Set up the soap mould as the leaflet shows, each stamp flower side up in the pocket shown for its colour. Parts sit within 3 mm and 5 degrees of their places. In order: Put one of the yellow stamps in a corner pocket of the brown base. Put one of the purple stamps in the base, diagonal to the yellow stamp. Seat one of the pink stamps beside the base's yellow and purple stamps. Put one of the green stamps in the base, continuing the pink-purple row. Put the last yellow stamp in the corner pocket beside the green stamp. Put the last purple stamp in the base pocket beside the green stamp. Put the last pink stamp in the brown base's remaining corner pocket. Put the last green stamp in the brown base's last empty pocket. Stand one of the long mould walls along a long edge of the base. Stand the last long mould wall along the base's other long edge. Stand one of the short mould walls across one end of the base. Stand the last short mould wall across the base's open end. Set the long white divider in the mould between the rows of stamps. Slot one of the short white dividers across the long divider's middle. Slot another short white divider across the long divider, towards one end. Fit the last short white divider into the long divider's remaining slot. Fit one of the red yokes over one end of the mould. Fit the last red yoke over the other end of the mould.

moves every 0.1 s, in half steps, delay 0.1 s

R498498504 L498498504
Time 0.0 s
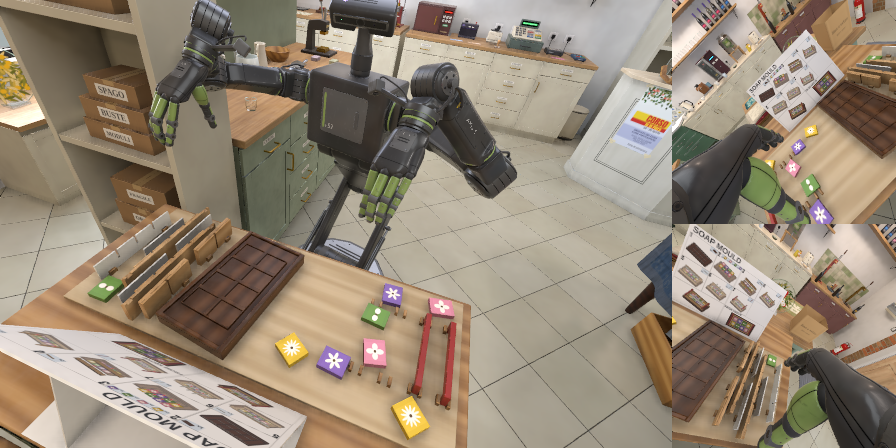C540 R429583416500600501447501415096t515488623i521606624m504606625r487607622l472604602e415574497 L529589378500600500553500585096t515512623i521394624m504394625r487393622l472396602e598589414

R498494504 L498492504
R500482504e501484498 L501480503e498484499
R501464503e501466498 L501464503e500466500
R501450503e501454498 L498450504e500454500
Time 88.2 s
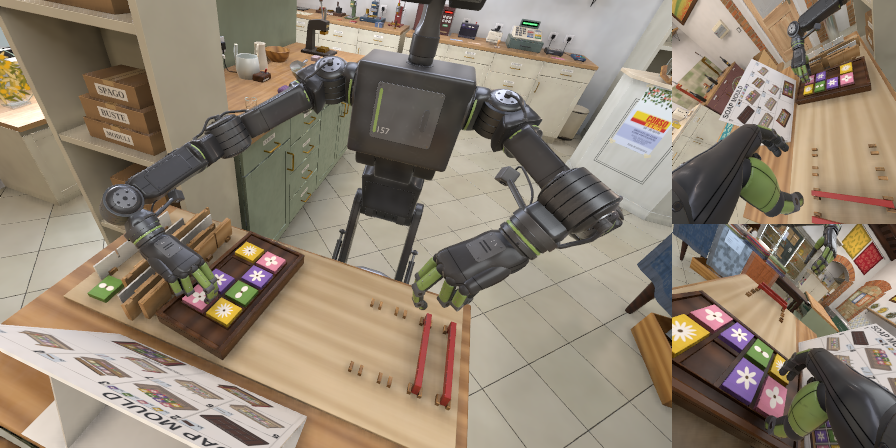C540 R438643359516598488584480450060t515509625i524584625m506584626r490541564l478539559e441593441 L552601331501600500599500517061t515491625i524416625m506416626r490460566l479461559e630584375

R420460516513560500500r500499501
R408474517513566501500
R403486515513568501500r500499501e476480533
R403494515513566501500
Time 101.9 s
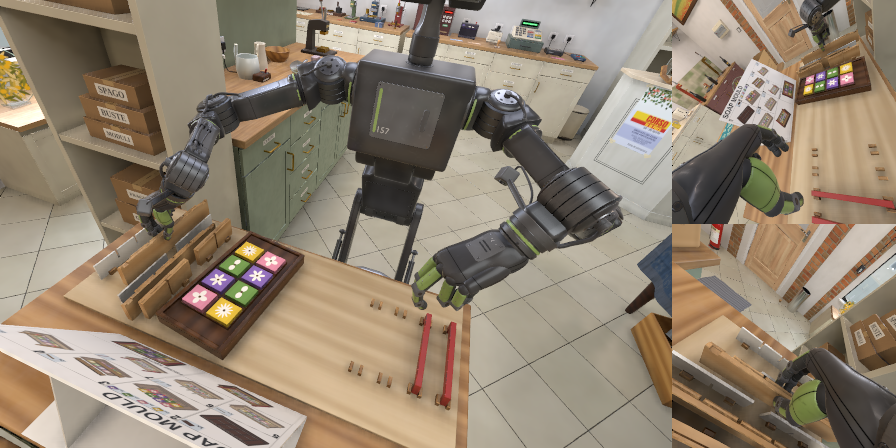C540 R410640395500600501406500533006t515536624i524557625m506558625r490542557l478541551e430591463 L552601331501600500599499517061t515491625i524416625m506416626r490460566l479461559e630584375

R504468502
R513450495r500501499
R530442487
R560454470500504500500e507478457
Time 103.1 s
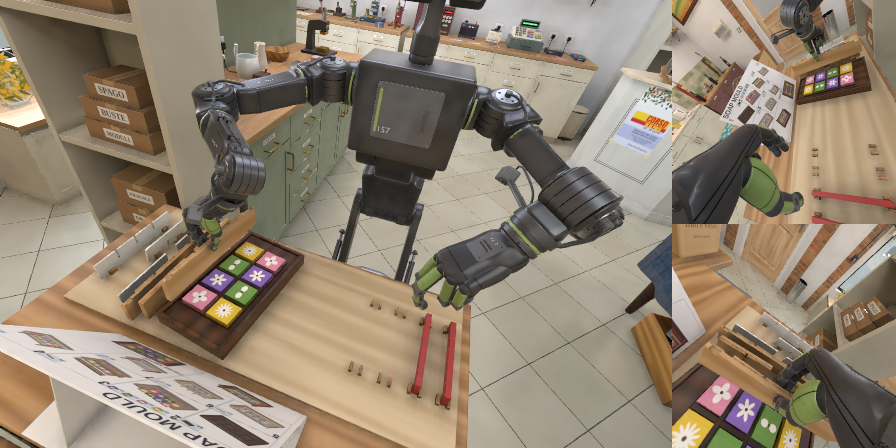C540 R449629375507600497409508541007t515536624i524558625m506558625r490543556l478542551e440572434 L552601331501600500599499517061t515491625i524416625m506416626r490460566l479461559e630584375

R587504454491506472500e531482461
R572514463491504476500t503517494
R556518473493504481500
R533514486495502487500
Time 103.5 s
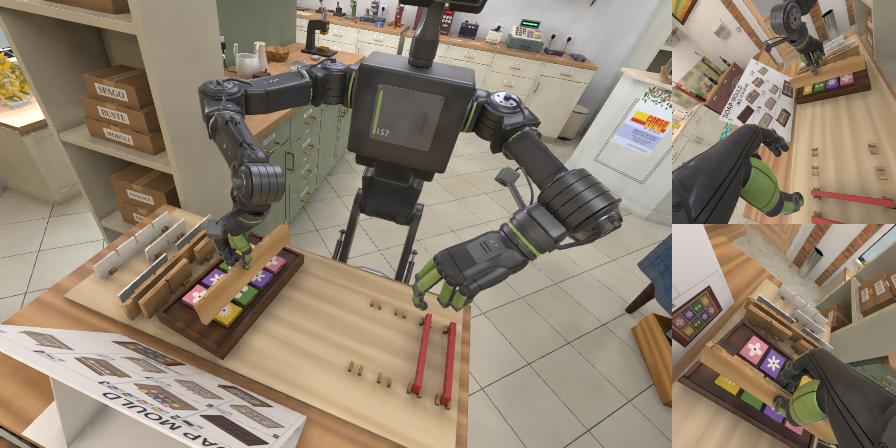C540 R466631365525596491414527544007t515536624i523558625m506558625r490543556l478542551e446571428 L552601331501600500599499517061t515491625i524416625m506416626r490460566l479461559e630585374

R513512495497500492500
R502506501
hold
hold
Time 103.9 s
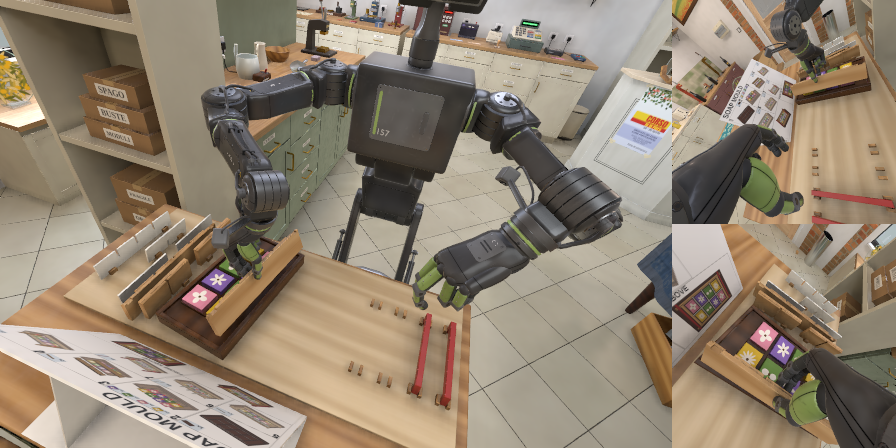C540 R470634364530595489416532544007t515536624i523558625m506558625r490543556l478542551e446573427 L552601331501600500599500517061t515491625i524416625m506416626r490460566l479461559e630585374

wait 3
R499496502
hold
Rt501517494i499491496m500491496
R499498502
hold
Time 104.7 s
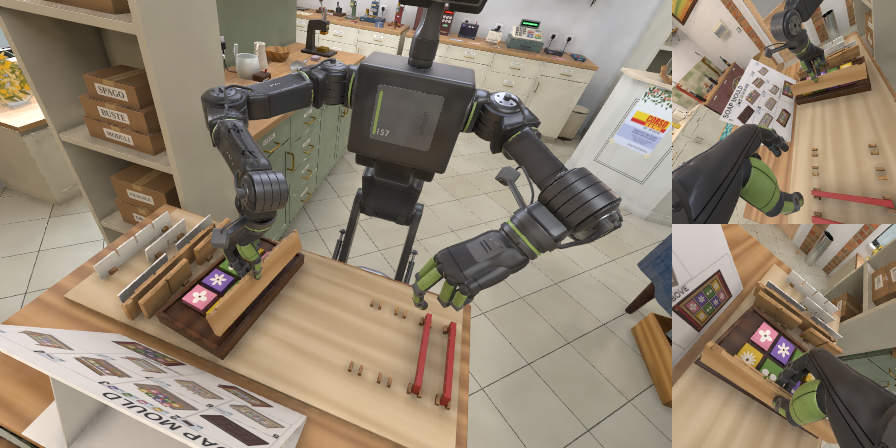C540 R469633364530595489416532544007t515536624i524557625m506558625r490543556l478542551e446573427 L552601331501600500599500517061t515491625i524416625m506416626r490460566l479461559e630585374

R501500503t502518493
R498514504500498500500
R498528504502496501500m499490495
R496524505i498491497e506508496
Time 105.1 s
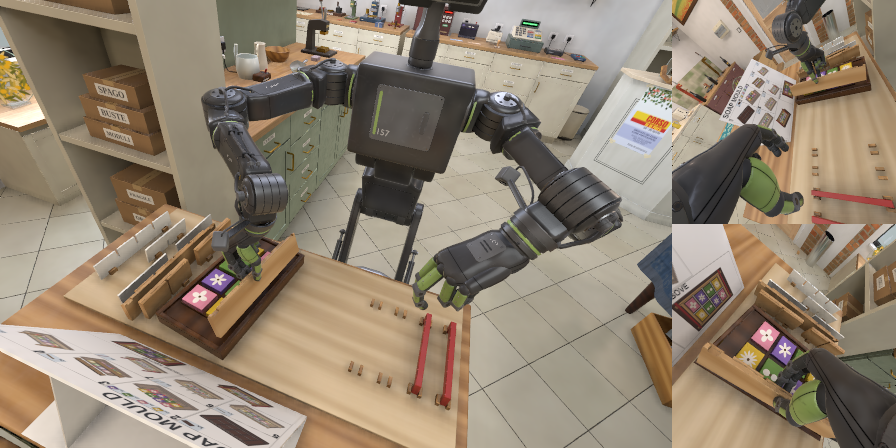C540 R469637364530595490415531543007t515536624i524557625m507558625r490543556l478542551e446575427 L552601331501600500599500517061t515491625i524416625m506416626r490460566l479461559e630585374

R496510505e503500499
R491500505e498498504
R490502508e496502505
R493500506503500499500
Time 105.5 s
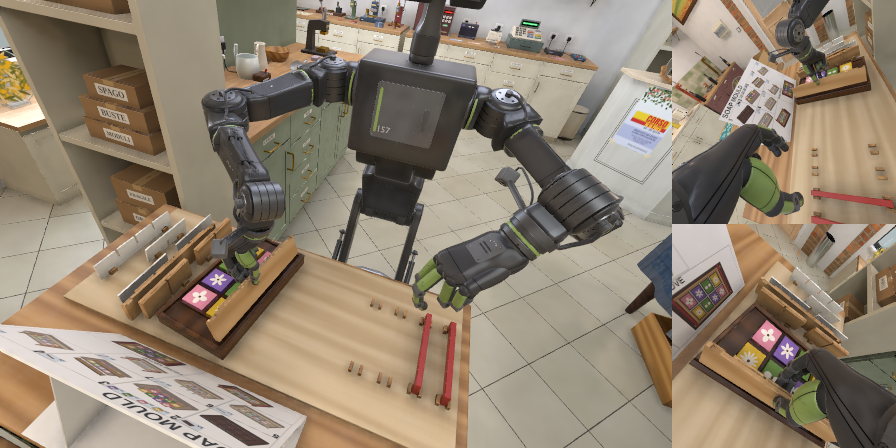C540 R467639364530595490415531543007t515536624i524558625m506558625r490543556l478542551e445574428 L552601331500600500599500517061t515491625i524416625m506416626r490460566l479461559e630584375

R501506503506500501500
R509506495508500510500
R514506493512500521500
R517500492514500526500
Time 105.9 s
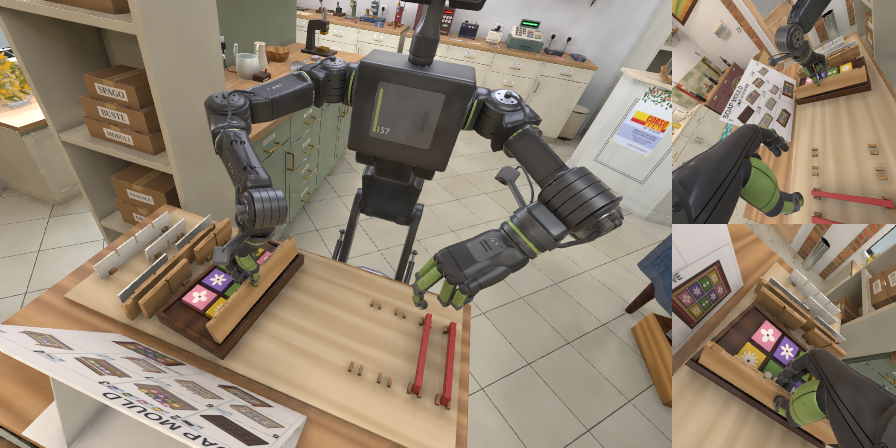C540 R468641364523597497413522544006t515536624i524558625m506558625r490543556l478542551e450575423 L552601331501600500599500517061t515491625i524416625m506416626r490460566l479461559e630584375

R517498492512498526500
R514498493509498524500e549490461
R511498494508500521500e546486466
R511498496505500518500e542486471
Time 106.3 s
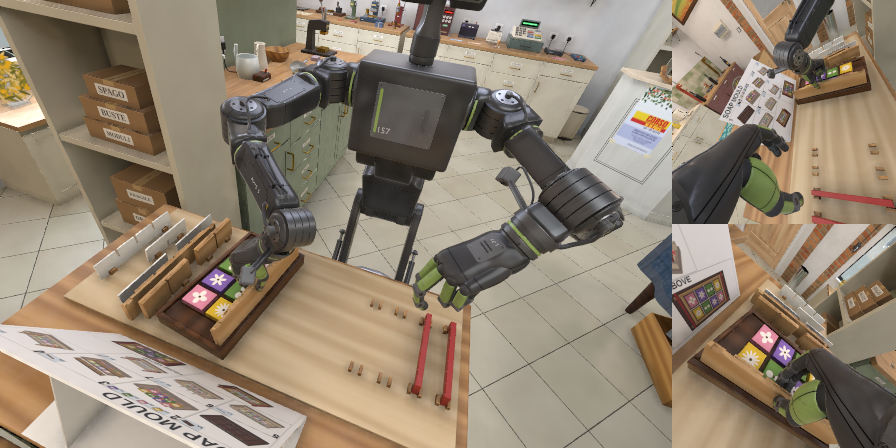C540 R471641362505600505411503545006t515536624i524558625m506558625r490543556l478542551e460573416 L552601331500600500599500517061t515491625i524416625m506416626r490460566l479461559e630584375

R509502500502500514500e532492479
hold
hold
R499496502
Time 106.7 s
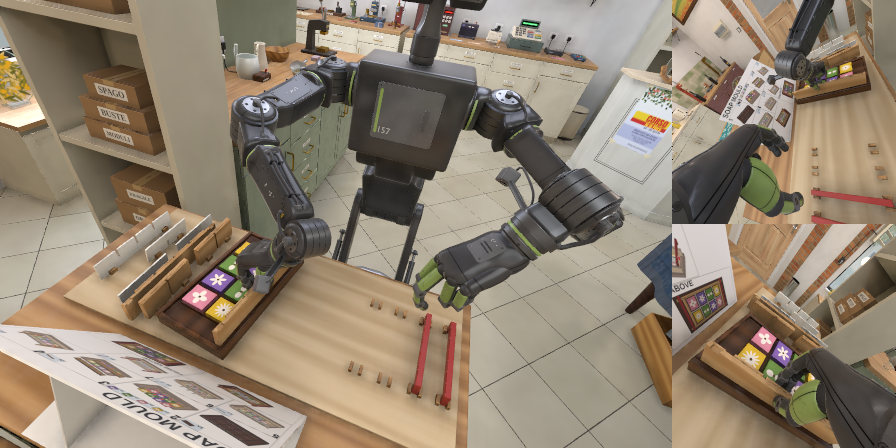C540 R472642362499600506411497545006t515536624i524558625m506558625r490543556l478542551e464572414 L553601331500600500599500517061t515491625i524416625m506416626r490460566l479461559e630584375

hold
Rt502513495i498493497m499493496
Rt501504499i499497499m500497499
Rt500499500i500501500m500501500
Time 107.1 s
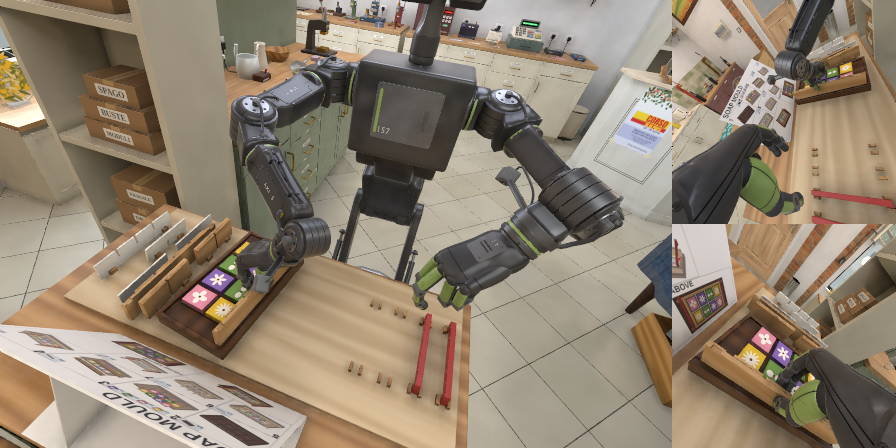C540 R472642362499600506411497545007t515535624i523558625m506558624r490543556l478542551e464572413 L552601331500600500599500517061t515491625i524416625m506416626r490460566l479461559e630584375

Rt500497500i501504500m500504500
Rt500496500i501505500m500505500
Rt500495500i500506500m500506500r500500503l500498504
Rr500499504l500499503
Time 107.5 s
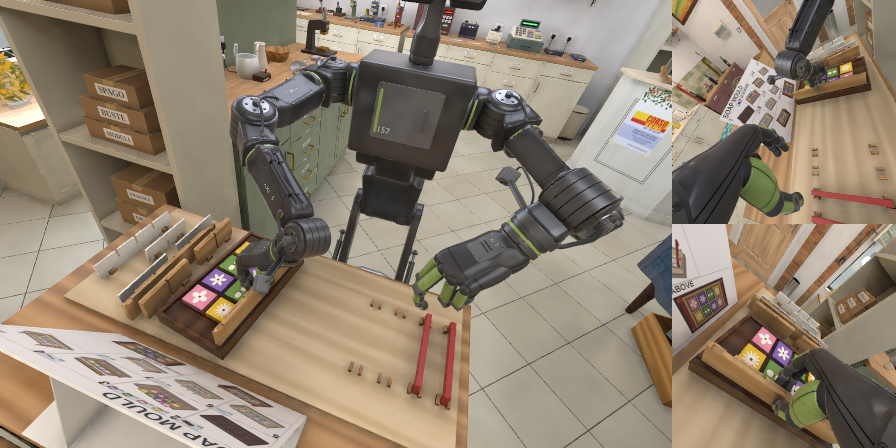C540 R472642362499600506411497545017t515531624i524563625m506563625r490543556l478542551e464572413 L552601331500600500599500517061t515491625i524416625m506416626r490460566l479461559e630584375

Rr500498507l501498506
Rr500499504
Rr500501504l500500503
Rr500500502l500500502
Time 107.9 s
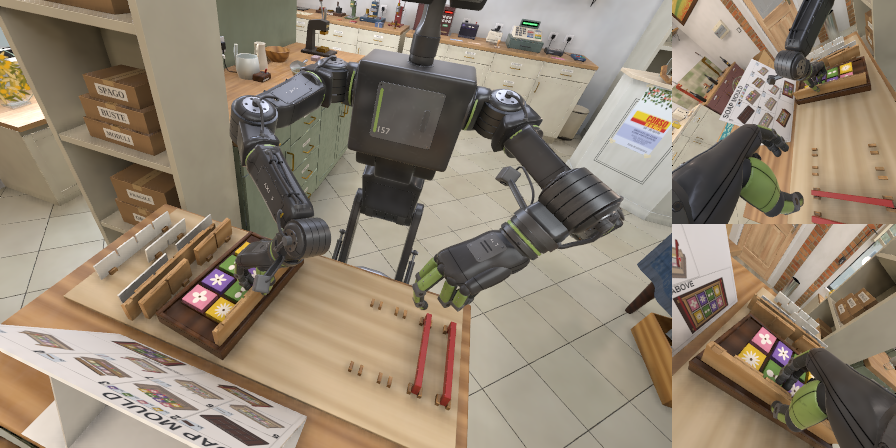C540 R472641362499600506411497545021t515529624i524565625m506566625r490541563l479540557e464572413 L552601331500600500599500517061t515491625i524416625m506416626r490460566l479461559e630584375

Rr500500502l500500502
hold
Rr500499501
R501488503r500499501l501499501
R496474505e497478501
R478454514498498499500r500500501e482450510 Le495500497
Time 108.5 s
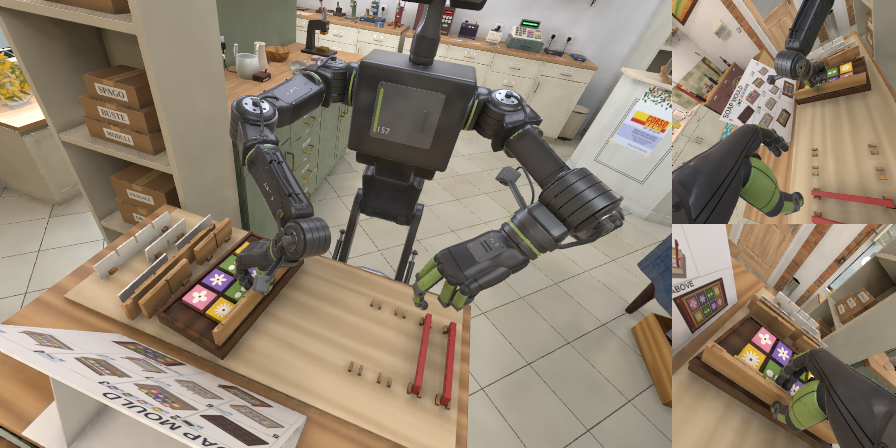C540 R472640362499600506411497545022t515529624i524565625m506566625r490540565l479539559e463570414 L552601331500600500599500517061t515491625i524416625m506416626r490460566l479461559e630584375

R457444526498496499500t500498500i500502500m500502500e461436526
R431456539498494499500e446446541
R415480547498494499500
R409498550498496499500
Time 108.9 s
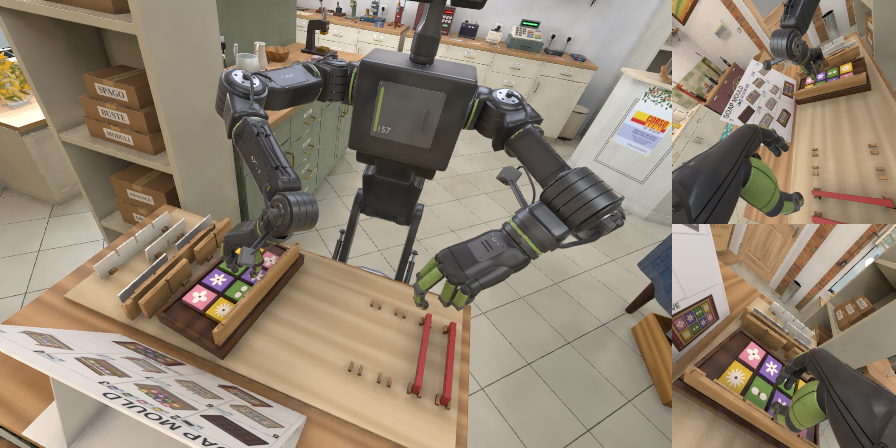C540 R461631367499600504409498542025t515527624i524567625m506567625r490540566l479539560e452559422 L553601331500600500599500517061t515491625i524416625m506416626r490460566l479461559e630584375

R409504549498496499500
R411512549498494499500
R412516548498494499500e454500558
R414520548497494501500e461498557
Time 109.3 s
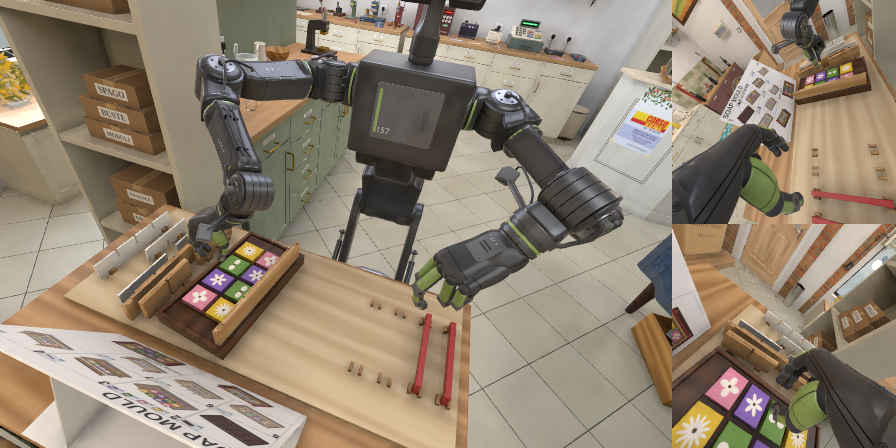C540 R441633377500600502408499538025t514527624i524567625m506568625r490540566l479539560e439559436 L552601331500600500599500517061t515491625i524416625m506416626r490460566l479461559e630584375

R416522547497496501500
R428522542500496500500
R444518531
R467516520499498502500
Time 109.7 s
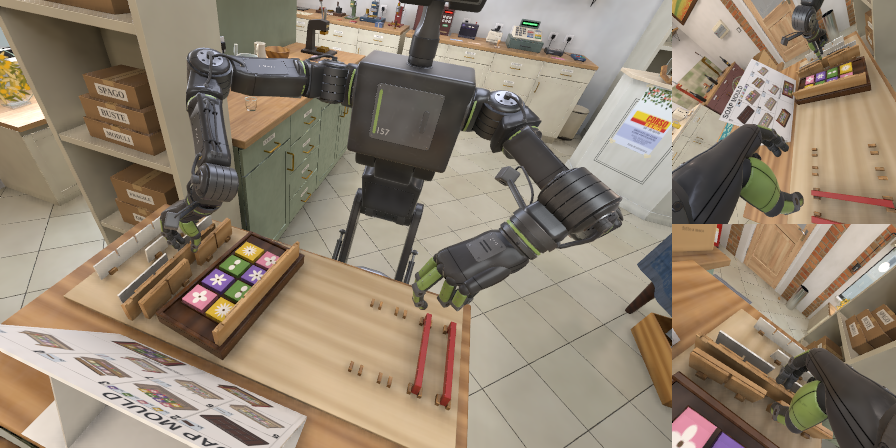C540 R424638386501600502406500535025t514527624i524567625m506568625r490540566l479539560e432561446 L552600331501600500599499517061t515491625i524416625m506416626r490460566l479461559e630584374

R485510509
R497502503
R501498503
hold
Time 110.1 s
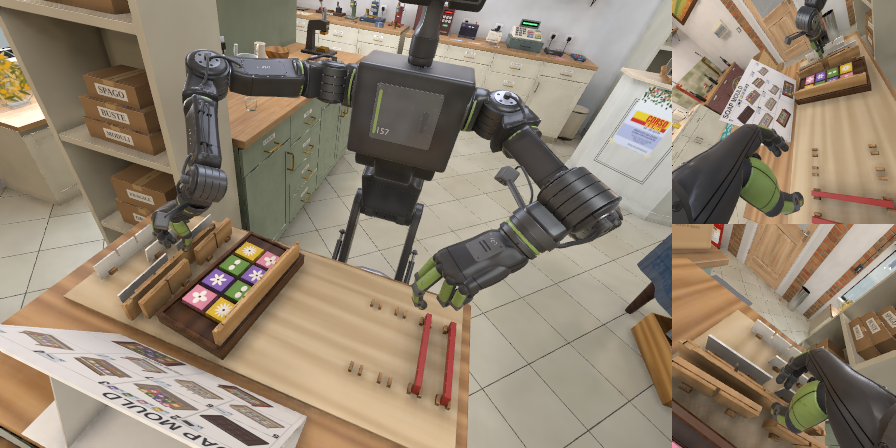C540 R421640387500600501406500534025t514527624i524567625m506568625r490540566l479539560e432561448 L552601331501600500599499517061t515491625i524416625m506416626r490460566l479461559e630584374

hold
R501512503498500499500
R502528501
R502532501
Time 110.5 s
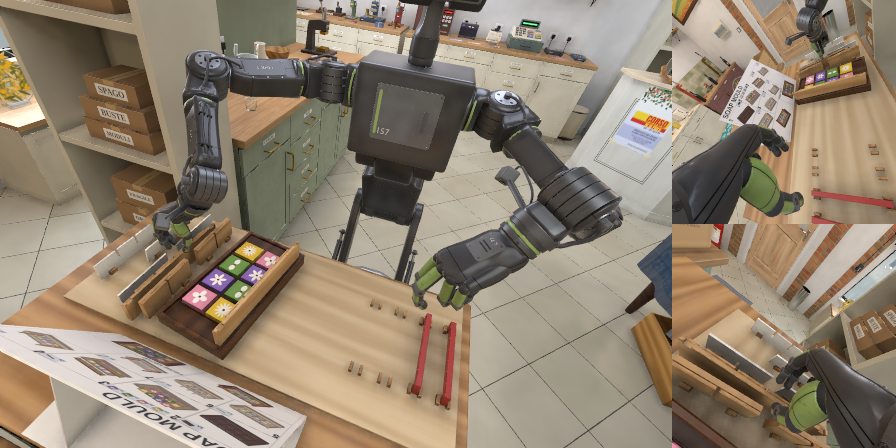C540 R421644388500600501406500534025t514527624i524567625m506568625r490540566l479539560e432563448 L552601331501600500599499517061t515491625i524416625m506416626r490460566l479461559e630584375

R504526502
R502516501
R502510501t500505500i500495500m500495500
Rt501504500m500497500
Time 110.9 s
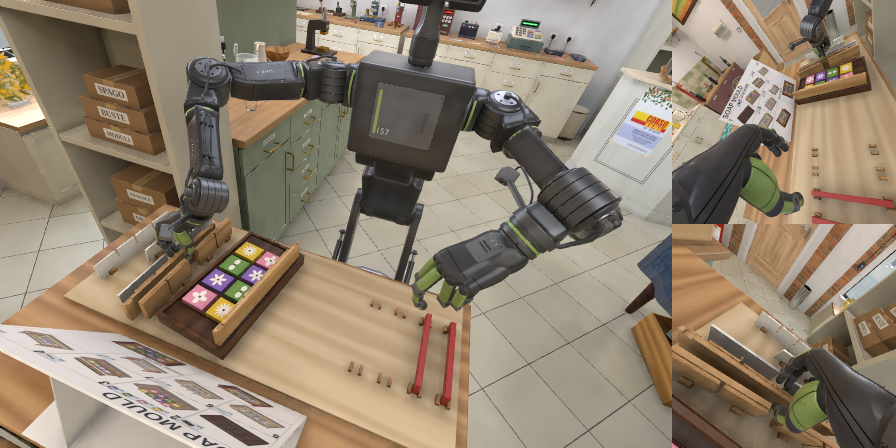C540 R421648388500600501406500534024t515528624i524566625m506567625r490540566l479539560e432565446 L552601331501600500599499517061t515491625i524416625m506416626r490460566l479461559e630584375

Rt501507499i499497500r500500499l500501499
Rt500503500i500496500m500497500r499500500l500501500
Ri500496500m500496500
Rt500501501i500495500r500500501
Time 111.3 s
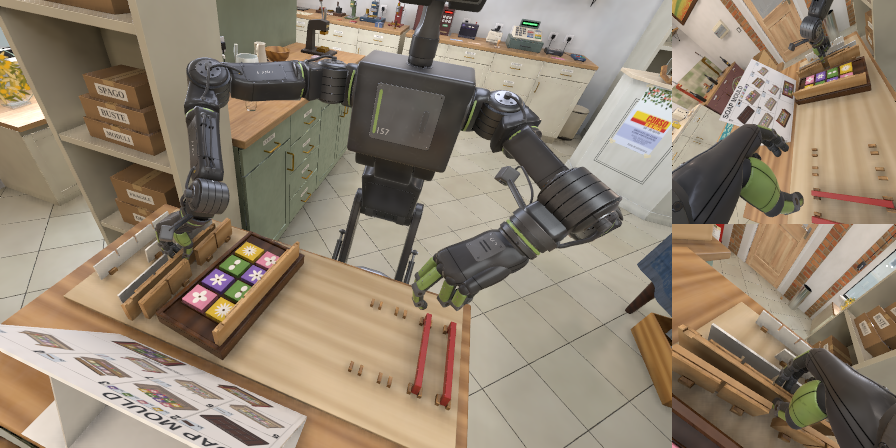C540 R421648387500600500406500534013t515533624i524561625m506562625r490540566l479540560e432565446 L552601331501600500599499517061t515491625i524416625m506416626r490460566l479461559e630584375

Rt500503500i500496500m500496500l500499500
Ri500497500m500496500
Rt500504499i500498499m500499500
Rt501512496i499494498m500496498r500500497l500501498
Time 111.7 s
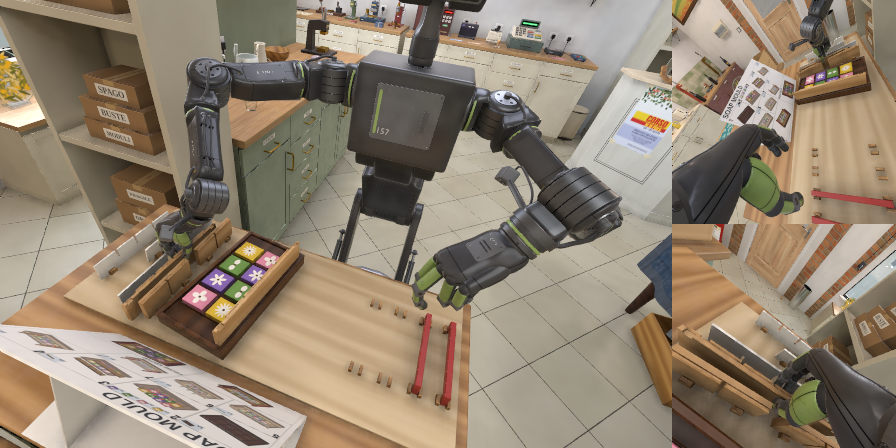C540 R421648387500600500406500534009t515534624i524558626m506559625r490540566l479539560e432565446 L552601331501600500599499517061t515491625i524416625m506416626r490460566l479461559e630584375

R501498503t502521492i498490496m499493496l501500497
Rt502522491i498489495m499491495r500500497l501501497
R501494503i497487495m499490495r500500497l501501497
R504484502r500500497
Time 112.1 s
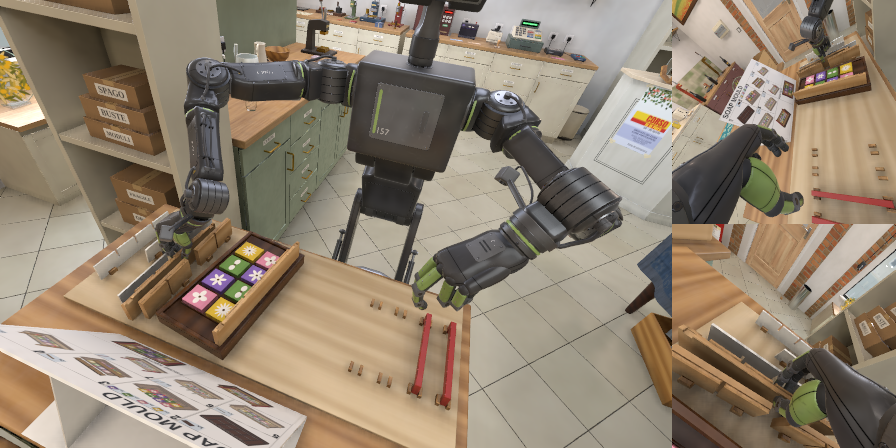C540 R421648388500600501406500534006t515536623i524558625m506558624r490540563l479540556e432565446 L552601331501600500599499517061t515491625i524416625m506416626r490460566l479461559e630584375

R502470501t503521492r500500497l500500498e501484498
R501446503m500491496r500500497l500500498e498474504
R501428503500496500500e496464514
R503428503500484500500r500501497l500501498
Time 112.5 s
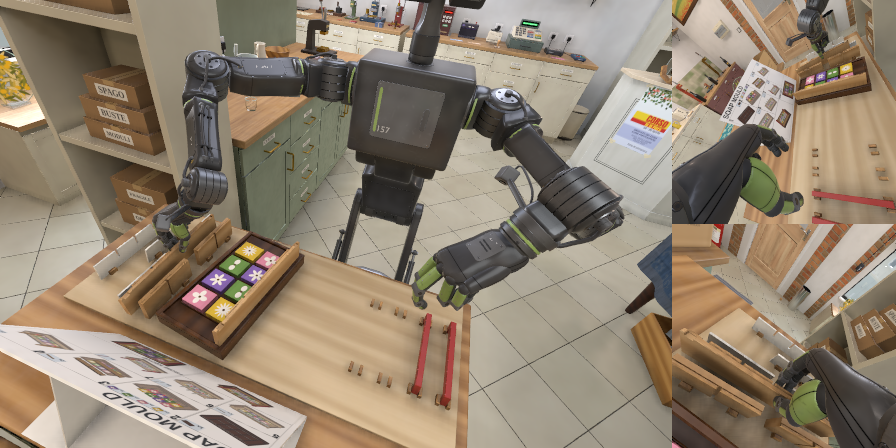C540 R421639388500600501406500533006t515536624i523558625m506558624r490540559l479540554e431560449 L552601331501600500599499517061t515491625i524416625m506416626r490460566l479461559e630584375

R504436502500470500500
R504450502500452500500t503519492l500501498
R504464500500440500500t502519493i498488496r499501499
R504470500500436500500
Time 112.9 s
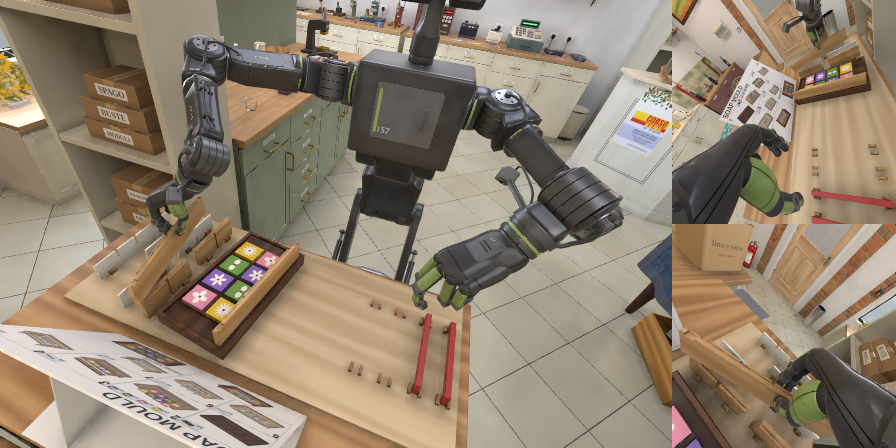C540 R421628388500600501400500501006t515536624i523558625m506558624r490541557l478541551e428556458 L552601331501600500599500517061t515491625i524416625m506416626r490460566l479461559e630584375

R505468498500434500500
R511468496500434500500t502518493m500492497r500501499e489496552
R515472496500434500500i499489495m500493497e492496551
R519476493498434499500t502517494i499489496r500501499e493502548
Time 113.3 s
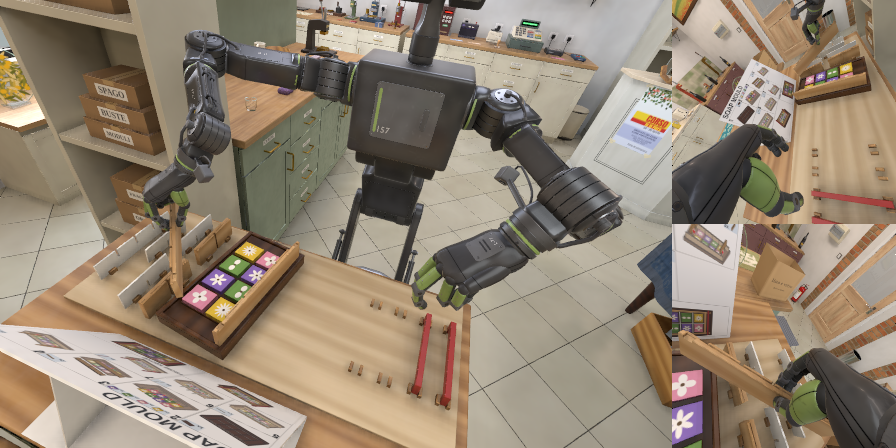C540 R423622386500600501411501454006t515536624i523557626m506558625r490542556l478541551e425555471 L552601331501600500599499517061t515491625i524416625m506416626r490460566l479461559e630584375

R522482490498434499500i499490496
R526488488500434500500
R526496488500434500500t502516494
R526502488502434501500m500493497
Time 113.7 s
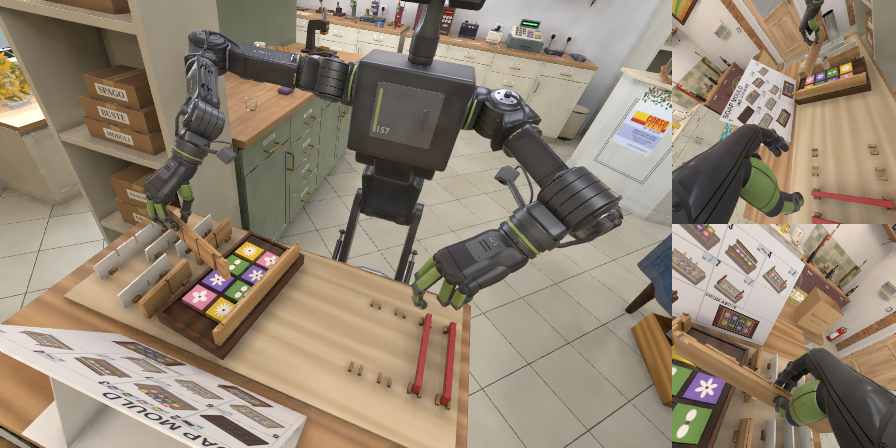C540 R428620384500600501444501417007t515536624i524557625m506558625r490543556l478541551e424557478 L552601331501600500599499517061t515491625i524416625m506416626r490460566l479461559e630584375

R527506488503436503500
R528508487506434507500e501494487
R527510488508434510500e503490475
R526510488510434511500
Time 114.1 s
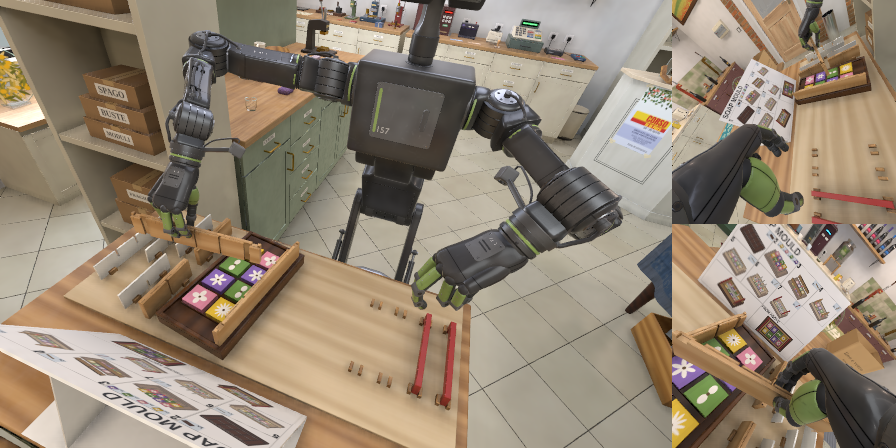C540 R433622381494600505489504401007t515536624i524557625m507558625r490543556l478541551e424557477 L552601331501600500599499517061t515491625i524416625m506416626r490460566l479461559e630584375

R525514489513434510500
R525514489514434509500
R525516489516434508500
R523518489516434508500
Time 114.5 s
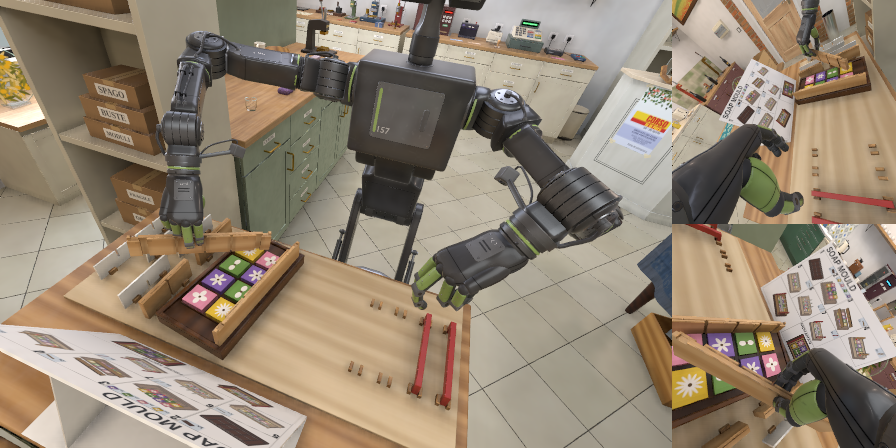C540 R437626379484598510536515408007t515536624i524557625m507558625r490543556l478541551e425557468 L552601331501600500599499517061t515491625i524416625m506416626r490460566l479461559e630584375

R523518489519436507500
R522518490522436506500e520500428
R521518492522438506500t503516494m499493497
R519516493520446505500
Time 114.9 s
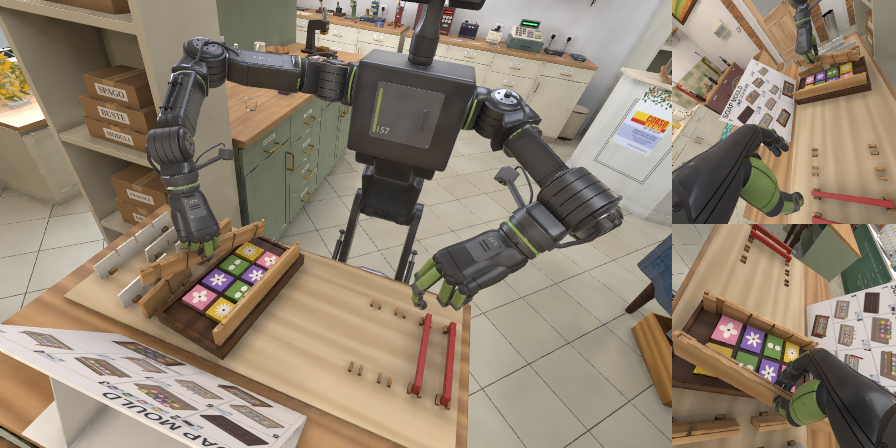C540 R441631376474595515573529438007t515536624i524557625m507558625r490543556l478541551e429557454 L552601331501600500599499517061t515491625i524416625m506416626r490460566l479461559e630584375

R515512496516458503500
R509506500510472502500
R504502502506486501500
hold
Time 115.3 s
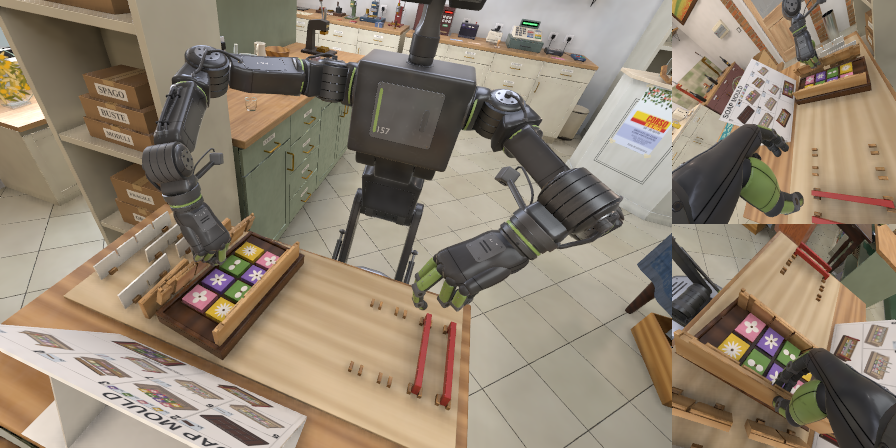C540 R443633375469594516584535458007t515536624i524557625m507558625r490543556l478541551e432559447 L552601331501600500599499517061t515491625i524416625m506416626r490460566l479461559e630584375

hold
hold
R499516502502504496500
R499532502502506492500
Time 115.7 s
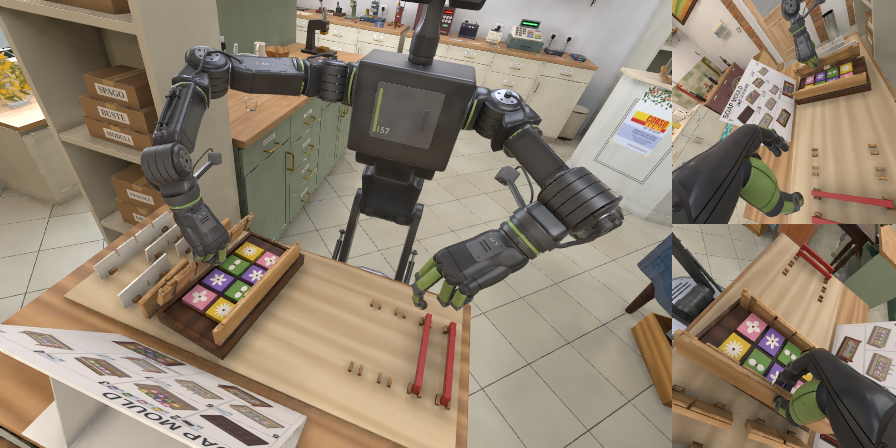C540 R443635375470594517584534458007t515536624i524557625m507558625r490543556l478541551e432560446 L552601331501600500599500517061t515491625i524416625m506416626r490460566l479461559e630584375

R502526501
R505510498
R510500498
R512498497
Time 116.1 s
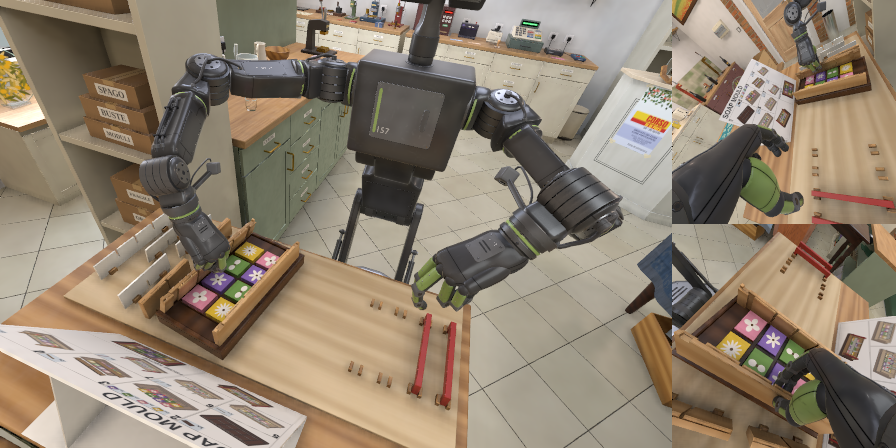C540 R443639375473595518584532457007t515536624i524557625m507558625r490543556l478541551e433563445 L552601331501600500599499517061t515491625i524416625m506416626r490460566l479461559e630584375

R509500500497500501500
R502504505496500500500
R493506510492500490500
R488504512488500479500
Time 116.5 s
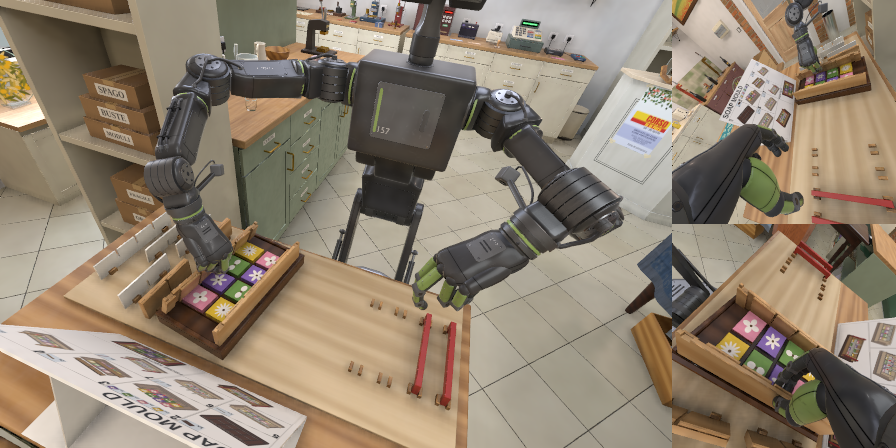C540 R444640375476596515585528456007t515536624i524557625m507558625r490543556l478541551e432564447 L552601331501600500599500517061t515491625i524416625m506416626r490460566l479461559e630584375

R483500512486500474500e486520525
R486498511486500474500
R489498510489500477500
R492500512492500479500
